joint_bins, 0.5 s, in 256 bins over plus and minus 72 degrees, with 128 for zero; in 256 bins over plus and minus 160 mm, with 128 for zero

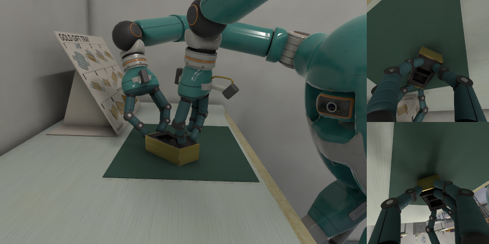R joints 127 52 -93 73 131 -75 -155, 572 -58 46, -23 37 -90, -95 -29 12, 22, tips 0 -20 145, 12 19 147, -12 19 147. L joints 148 55 -111 106 -67 55 122, 512 38 59, 9 -18 -98, 62 78 -9, 33, tips 0 17 145, 12 -16 146, -12 -49 146. Torso joints 317. Base. Camera 640 589 234, -21 -94 -25, -98 21 3

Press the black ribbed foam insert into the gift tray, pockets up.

128 128 128 128 128 128 128 45 128 128 128 128 128 128 128 128 128 130 132 129 131 129 131 127 67 128 128 128 128 128 128 128 128 128 128 128 128 128
